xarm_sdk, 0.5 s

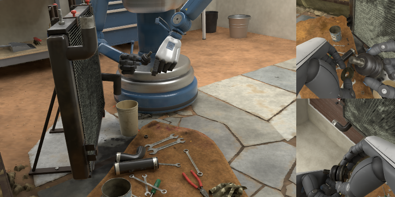R 610 89 485, 48 87 8, 84 -49 24, 44, tips 21 34 176, 34 99 177, 9 98 177, -14 61 79, -31 59 72. L 625 154 434, -21 -44 -87, -97 2 23, 18, tips 24 -39 155, 24 -94 158, 9 -64 89, -15 -61 80, -31 -60 72. Camera 2071 504 942, -88 -24 -40, -24 97 -6
right.set_servo_cartesian([609.7, 88.6, 484.7, 71.6, -75.1, 168.9])
right.set_gripper_position(272)
right.move_thumb(21.3, 33.7, 176.5)
right.move_index(33.7, 99.0, 177.4)
right.move_middle(8.9, 98.2, 177.4)
right.move_ring(-14.2, 60.9, 79.3)
right.move_little(-31.0, 59.2, 72.3)
left.set_servo_cartesian([625.2, 153.9, 434.1, 165.2, -25.5, -84.6])
left.set_gripper_position(112)
left.move_thumb(24.1, -39.3, 154.8)
left.move_index(24.0, -93.8, 157.5)
left.move_middle(9.1, -63.5, 89.2)
left.move_ring(-14.6, -61.0, 79.8)
left.move_little(-31.2, -59.7, 72.4)

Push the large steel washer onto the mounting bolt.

right.set_servo_cartesian([609.7, 88.5, 485.2, 71.5, -75.1, 168.9])
right.set_gripper_position(178)
right.move_thumb(26.9, 73.8, 163.5)
right.move_index(30.3, 76.5, 170.7)
right.move_middle(8.7, 80.3, 171.3)
right.move_ring(-14.4, 61.3, 78.7)
right.move_little(-30.2, 58.8, 72.9)
left.set_servo_cartesian([630.1, 183.3, 549.4, 153.0, -25.2, -53.2])
left.set_gripper_position(21)
left.move_thumb(25.0, -55.0, 148.9)
left.move_index(26.7, -77.6, 150.2)
left.move_middle(9.0, -63.6, 89.9)
left.move_ring(-15.1, -60.5, 79.9)
left.move_little(-30.5, -59.8, 72.4)
